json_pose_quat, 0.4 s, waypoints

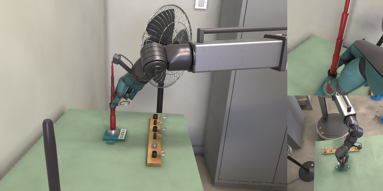R 842 224 124, 46 19 -87, 36 -93 -1, 0, tips 14 32 122, 16 63 122, 7 32 70, -8 29 65, -16 31 56. Camera 561 912 404, 24 -92 -32, -96 -26 3
{"arm": {"position": [0.842, 0.224, 0.124], "rotation": [0.054, -0.951, -0.175, -0.249], "gripper": 0.000, "thumb": [0.014, 0.032, 0.122], "index": [0.016, 0.063, 0.122], "middle": [0.007, 0.032, 0.070], "ring": [-0.008, 0.029, 0.065], "little": [-0.016, 0.031, 0.056]}}

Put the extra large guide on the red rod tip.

{"arm": {"position": [0.842, 0.224, 0.112], "rotation": [0.049, -0.954, -0.159, -0.250], "gripper": 0.001, "thumb": [0.017, 0.047, 0.116], "index": [0.017, 0.050, 0.119], "ring": [-0.008, 0.029, 0.064], "little": [-0.016, 0.031, 0.058]}}
